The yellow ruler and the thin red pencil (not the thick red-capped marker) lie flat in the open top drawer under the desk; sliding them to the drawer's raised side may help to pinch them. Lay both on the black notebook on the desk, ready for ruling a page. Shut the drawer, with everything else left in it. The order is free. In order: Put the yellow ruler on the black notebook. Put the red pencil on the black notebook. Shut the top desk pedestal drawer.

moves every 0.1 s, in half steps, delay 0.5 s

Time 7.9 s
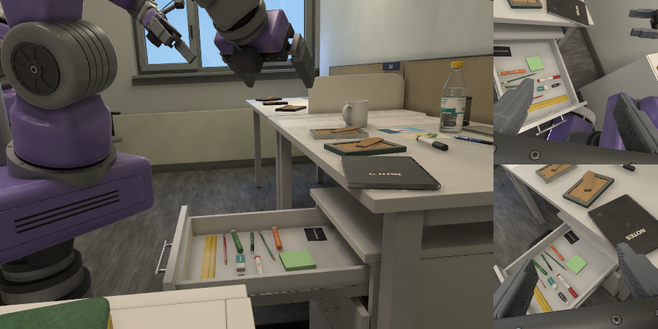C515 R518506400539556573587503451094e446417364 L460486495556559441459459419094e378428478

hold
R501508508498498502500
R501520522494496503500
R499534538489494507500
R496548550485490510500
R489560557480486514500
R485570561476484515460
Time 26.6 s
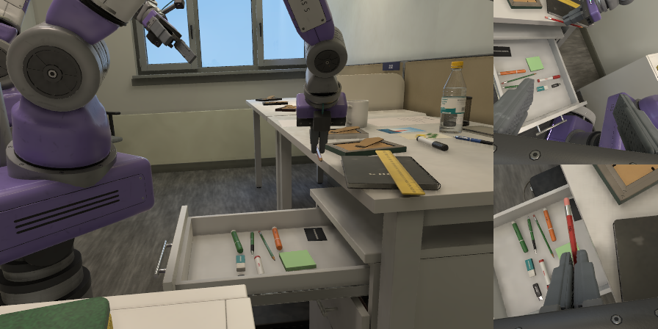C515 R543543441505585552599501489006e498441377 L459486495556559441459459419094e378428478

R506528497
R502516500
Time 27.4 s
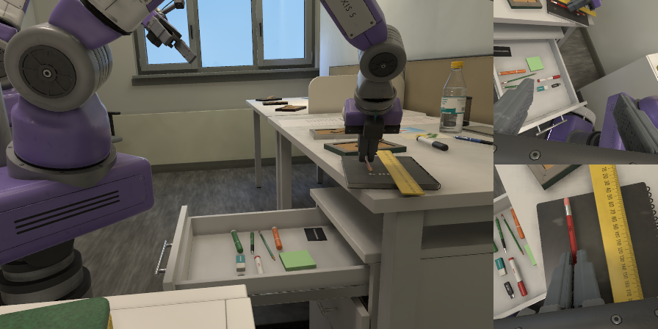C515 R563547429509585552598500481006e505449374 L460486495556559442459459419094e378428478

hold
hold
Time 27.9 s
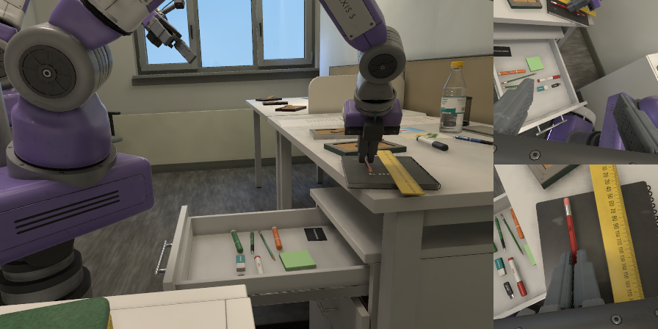C515 R563548429510585552598500481006e505449374 L459486495556559442459459419094e378428478

hold
hold
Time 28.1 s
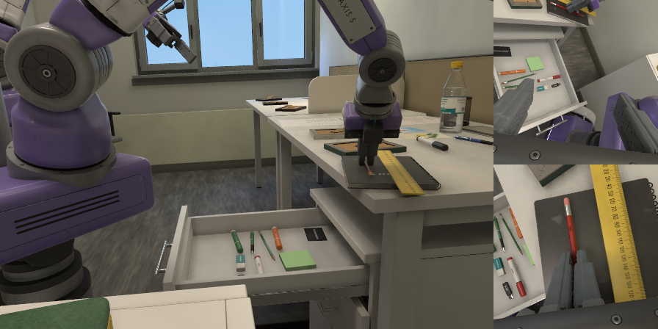C515 R563549429510585552598500481006e506450374 L460486495556559442459459419094e378428478

hold
hold
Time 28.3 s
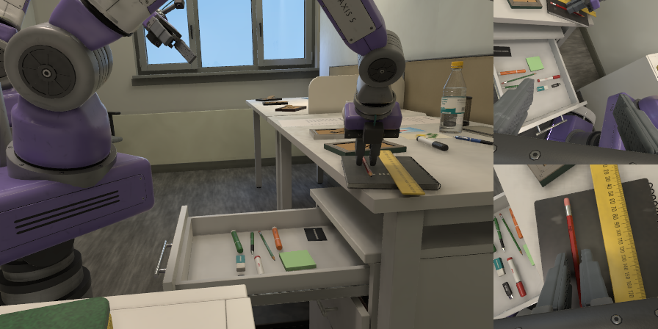C515 R563549429510585552598500481022e506450374 L459486495556559442459459419094e378428478

R496488502
R490474503
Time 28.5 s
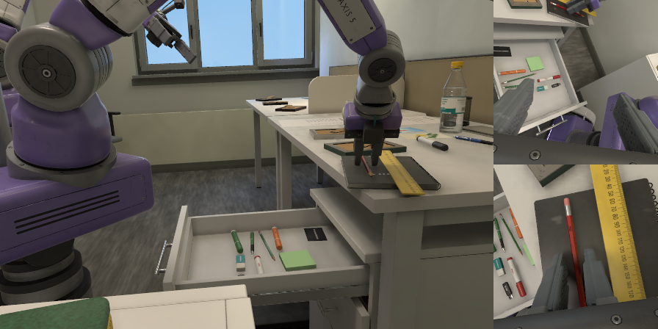C515 R563549429510585552598500481022e506450374 L459486495556559442459459419094e378428478

R469470510500502500500
R446476518500504498500
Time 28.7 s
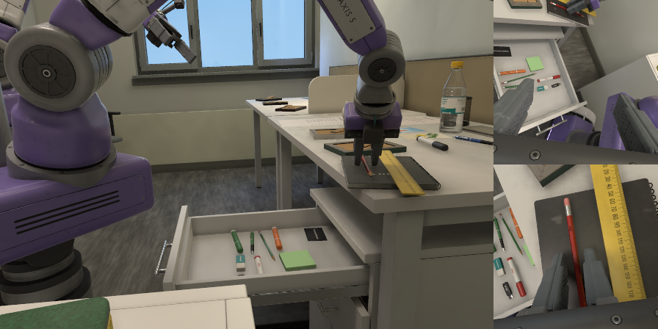C515 R563549429510585552598500481022e506450374 L459486495556559442459459419094e378428478

R424492525498510496500
R410510527497518496500
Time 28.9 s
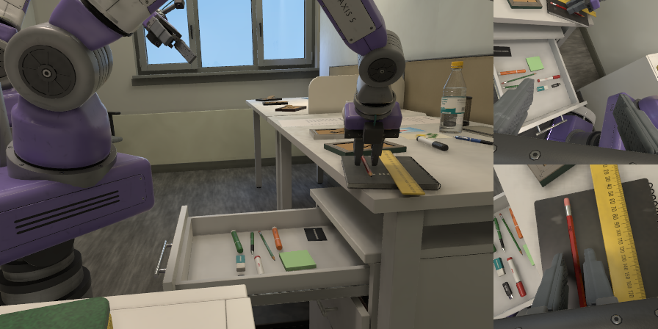C515 R562548429510585552598500481022e505449374 L460486495556559442459459419094e378428478

R404526531495524495500
R404534527495526495478
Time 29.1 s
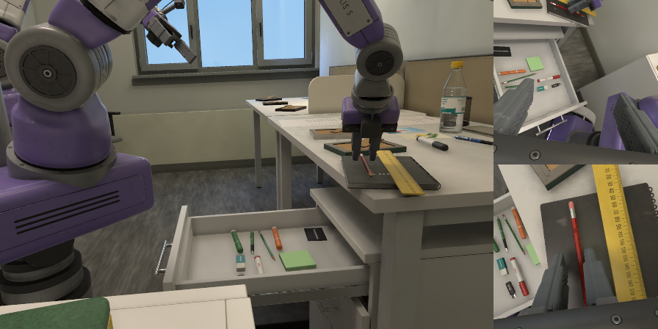C515 R560545430510585552598500481022e503446374 L460486495556559442459459419094e378428478

R406540527495528493500
R406544525493530493500e517514526
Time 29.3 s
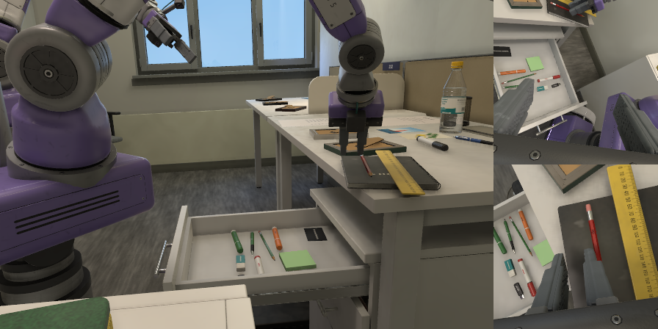C515 R552544432513585551597499477022e499441374 L459486495556559441459459419094e378428478

R406546525493530495500e524522549
R408544525493532495500
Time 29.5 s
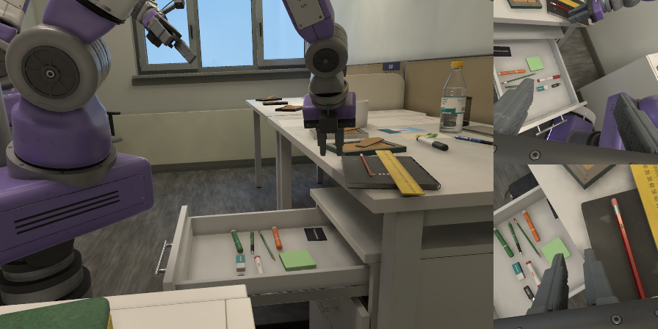C515 R541546436519586548595496469022e496438375 L459486495556559441459459419094e378428478

R411546523493532495500
R409546523491532495500
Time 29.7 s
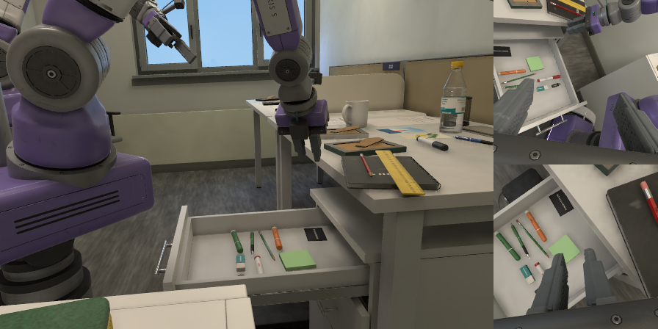C515 R531550439526586544591494459022e496438375 L459486495556559441459459419094e378428478

R409546523491532495500
R407544523490532497500
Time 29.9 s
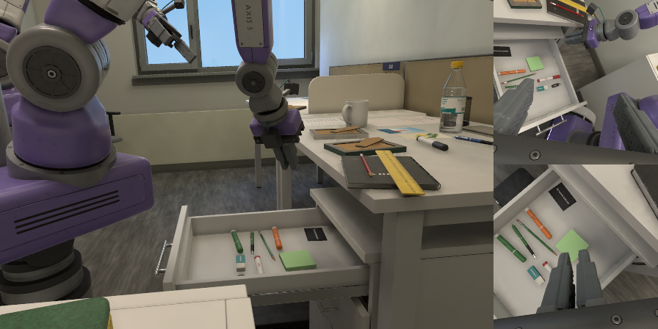C515 R523554441531586540587491452002e497439377 L460486495556559442459459419094e378428478

R407544521490532497500
R405544521488530499500
